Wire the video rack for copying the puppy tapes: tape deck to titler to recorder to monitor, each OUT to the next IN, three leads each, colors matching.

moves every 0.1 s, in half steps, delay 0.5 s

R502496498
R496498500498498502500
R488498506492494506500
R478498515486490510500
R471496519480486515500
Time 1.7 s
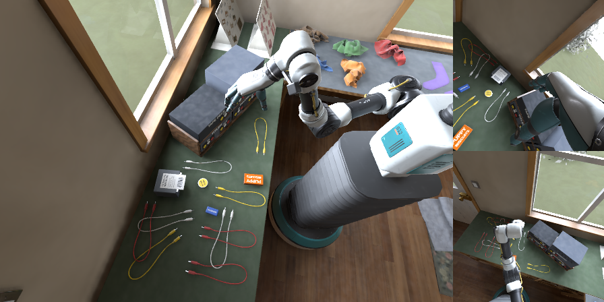C561 R519631363500600500400500497096t515488623i521606624m504606625r487607622l472604602e588646363

R471494519480486515500
R475492517482486515500
R484492511486490510500
R490492506488492508500
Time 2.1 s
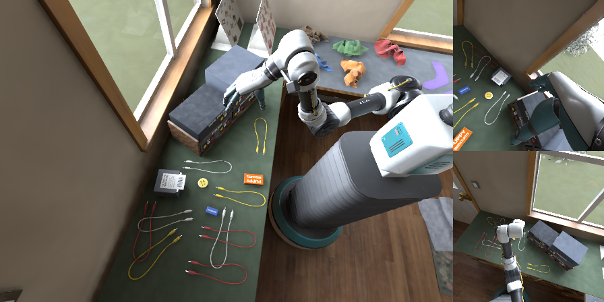C561 R517631364498600497400498494096t515488623i521606624m504606625r487607622l472604602e588647364

R496494502492496506500
R500494500
hold
hold
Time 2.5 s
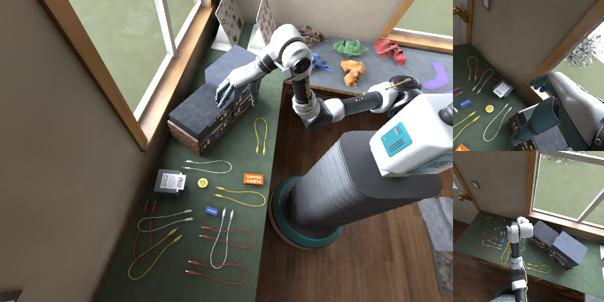C561 R511630367489598483402487485096t515488623i521606624m504606625r487607622l472604602e585650374

hold
hold
hold
R504496498
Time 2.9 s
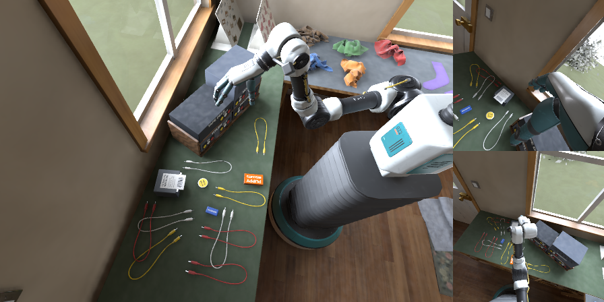C561 R510630368487597480403483484096t515488623i521606624m504606625r487607622l472604602e585651376

R504494496
hold
R504496496
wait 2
Rm500499500
Ri498500500m500485500r500492501l500499501
Ri496500500m500453485r500462496l502480507
Ri495500500m501445465r502437471l505448498
Rm502458453r502447450l507438471
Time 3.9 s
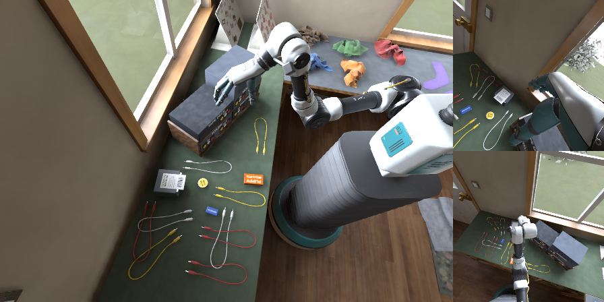C561 R510629368487597480403484484096t515488623i521606624m504606625r487607622l472604602e585651375

Ri498500500m502483464r502474452l505459452
Rm501495483r501496473l502486462
Rm501499495l500500483
hold
R506508502t500511501i500489501m500500499r500500498l501501498
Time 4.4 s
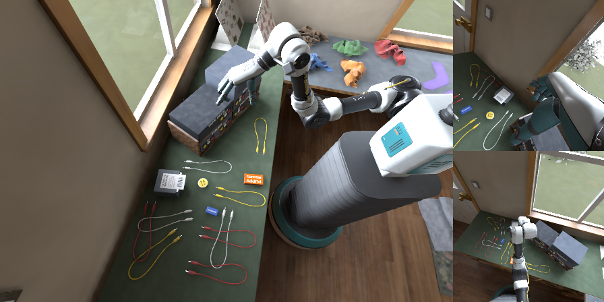C561 R510629368487597480403484484080t515488623i517606624m504561610r487566616l474580609e585651375

R508530510498500500500r500500499
R515562522494502498500t500513500i500487500
R523588533490504498500t500510496i499487489l500500499
R531604539488504496500t500512490i500486484
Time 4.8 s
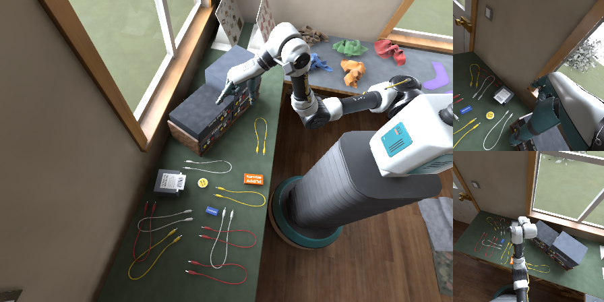C561 R510629368487597480403484484072t515488623i516605624m506544575r490540568l478538562e585651375

R537608543488504496500t501512484i501489485
R539606541490504494500t501510486i502490492
R541606541490506494500t501511491i502490497
R543606539490506494500t501510497i501494499
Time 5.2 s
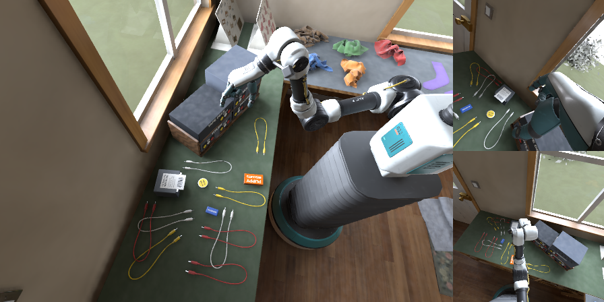C561 R511635370487597478403483485054t515499624i516593625m506544574r490540566l479539560e586657377

R543606539492504494500t501511499i500495500
R543606539492504494500t500504500i499500500
R543606541492504494500t500502499i501493498m500500499r500500499l500500499
R543606541492506494500t499497500i500497500m500500501r500499500l501500500
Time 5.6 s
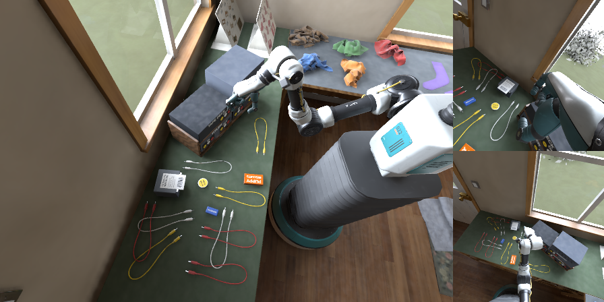C561 R517656378488595471402485489030t517515610i516576608m506544574r490540566l479539560e592677384

R541604539492504494500t500501500m500500501r500500501l501500500
R541606539492506494500t501505499i501496499m500500499r500500499
R543606541492506494500t502516494i503486493m500500497r500500497l500500498
R545604540492506494500t500503499i500497499m500500499r500500499l499500500
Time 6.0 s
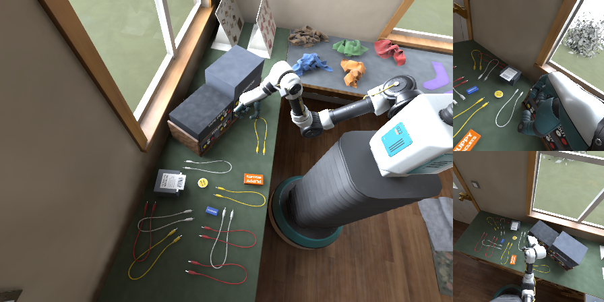C561 R525677385491594466401488493014t517527606i517569608m506544574r490540566l479539560e604695394

R547602540492506494500t500497502i499505503m500500501r500500501l500500501
R549602542492506494500m500500502
R553600542490508494500i499505502
R553600542490508494500
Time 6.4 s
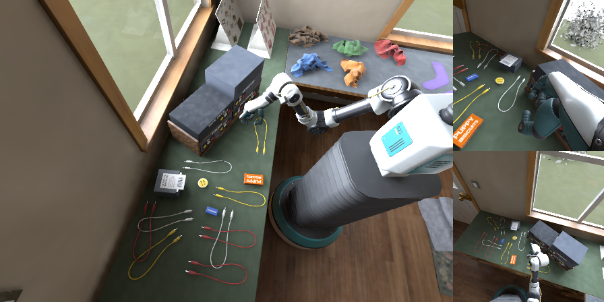C561 R533697393493592461400491497012t517527606i518565607m506543574r490540566l479539559e621708408

R553602540492508494500
R545598532494506494500
R533586521496504496500
R518570509
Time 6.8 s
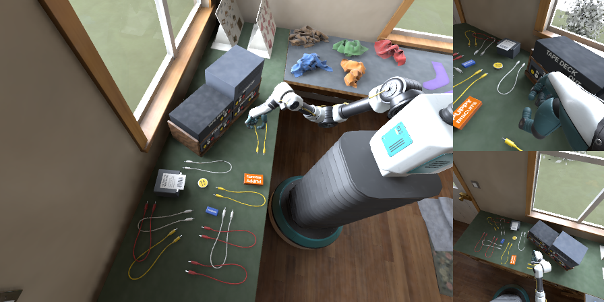C561 R542718401495590456400495502009t518530606i518564608m506543574r490540566l479539560e640713421

R508552502
R502532498
R500514498
hold
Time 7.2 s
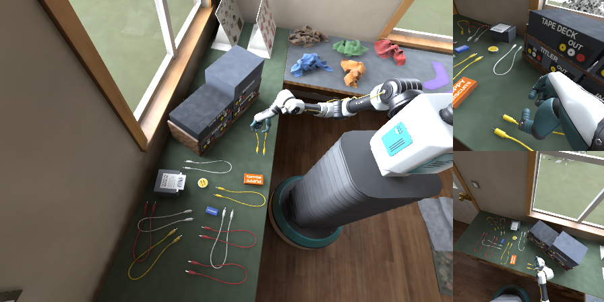C561 R552739410496587451400500507011t518529607i517565608m506543574r490540566l479539560e659712432

R500498498500502500500
hold
hold
hold
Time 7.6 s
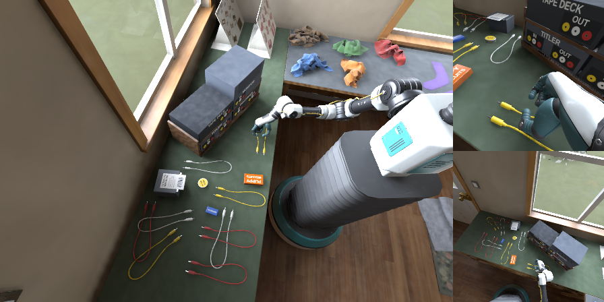C561 R554748410496587450400500508011t518529607i517565608m506543574r490540566l479539560e660713430

hold
hold
R498496498
hold
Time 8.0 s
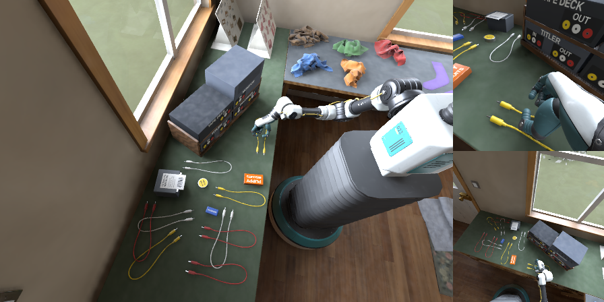C561 R554749410496587450400500508011t518529607i517565608m506543574r490540566l479539560e661713429

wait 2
R495508472500498500500
R490520446500496500500
R488530434500494500500
R488534444500494500500
R493536464500494500500
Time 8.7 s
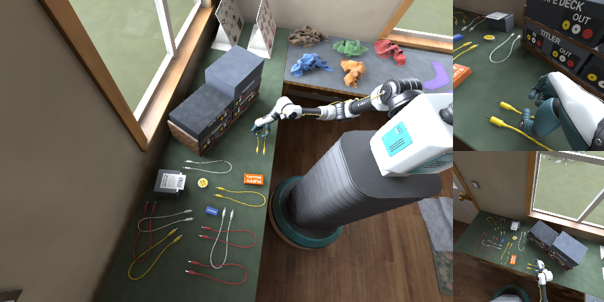C561 R553749410496587450400500508011t518529607i517565608m506543574r490540566l479539560e660714429

R495536478500496500500
R500536490
R500532496
R502524498
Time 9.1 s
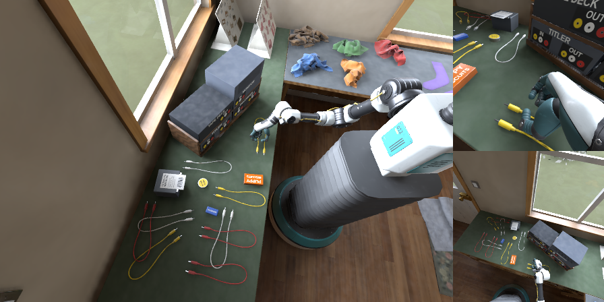C561 R552754402497587450400500506011t518529607i517565608m506543574r490540566l479539560e657718417

R502516498
R502512498
R502514498t499499500
R502512496500500500500t498499500
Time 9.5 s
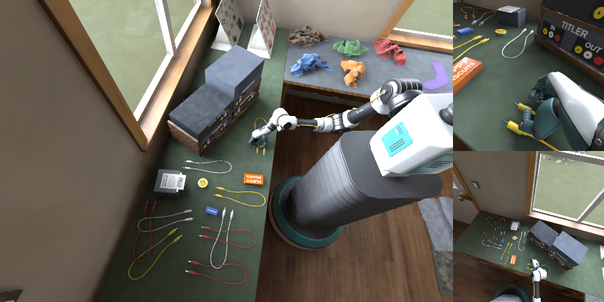C561 R551760398499587450400500503011t518529607i517565608m506543574r490540566l479539560e656719413

Rt497499500
hold
Rt496500501
R502502496t499500501
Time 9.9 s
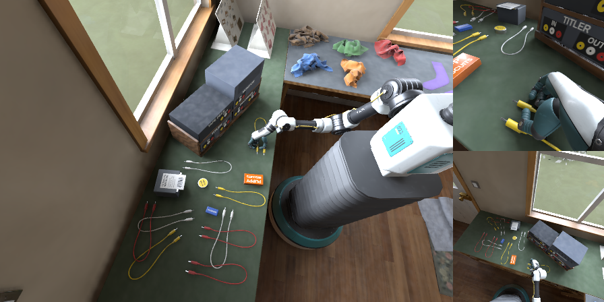C561 R551763398499587450400500503011t519529606i517565608m506543574r490540566l479539560e655719413

Rt500505500i500495500
Rt501505500
Ri501495500
Ri500495500
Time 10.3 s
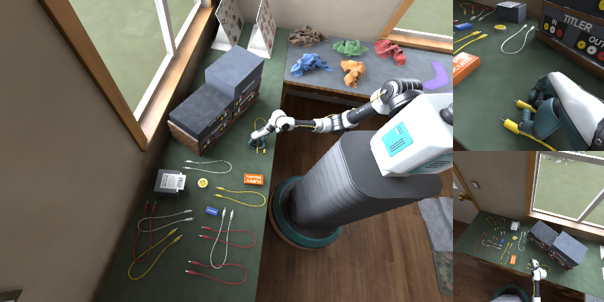C561 R551764398500587450400501503011t517528606i517565608m506543574r490540566l479539560e655719413

hold
Rt499498500i500495500
Rt500499500i500499500
Rt500504498i501497498m500500498r500500498l500500498
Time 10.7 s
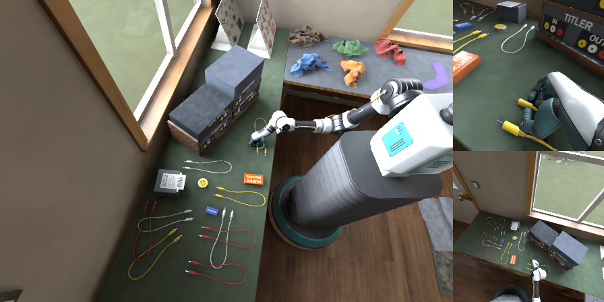C561 R551764398499587450400500503005t518532606i518561608m506543574r490540566l479539560e655719413

Rt501508496i501494496m500500497r500500497
Rt500509496i501493496m500500497l501500497
Rt500507498i501493498m500500497r500500497l501501497
Rt500505499i501494498m500500497r500500497
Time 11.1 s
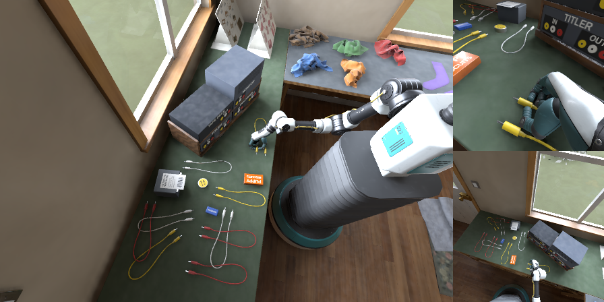C561 R551764398498587450400500503003t518533606i518558608m506543574r490540566l479539560e655719413

Rt501506498i501493497m500500497r500500497l500500498
Rt501507497m500500497r500500497l500500498
Rt501508497i501492496m500500497l500500498
R502496498t501509497i502491496m500500497r500501497l500501498
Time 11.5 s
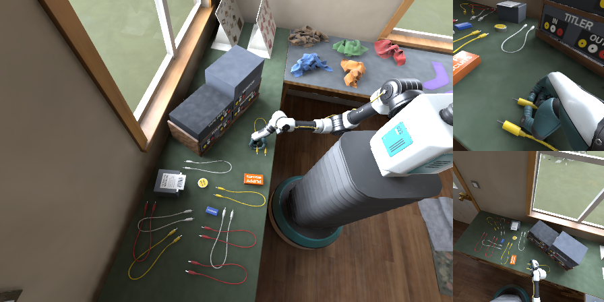C561 R551765398499587450400500503000t518535605i519557607m506544572r490540564l479539558e655719413

R504476494496500500500t501509496m500500497l500501498
R506448490492502498500
R507414484486504496500t501506497i500493496m500501498r500501499l500501498
R509392480482506495500t501503499i500496498
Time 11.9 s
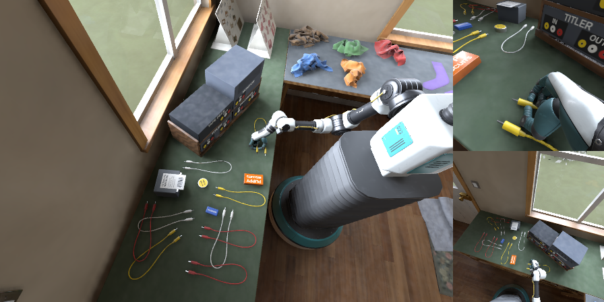C561 R551764398498587450400500503000t518535605i519556607m507544567r490540560l479540554e655719413

R511380478480504495500r499502499
R511376478480502493500t501505498i501495497
R511378478482500491500t501506497i501494496
R509378478482500491500t501507497i501493496
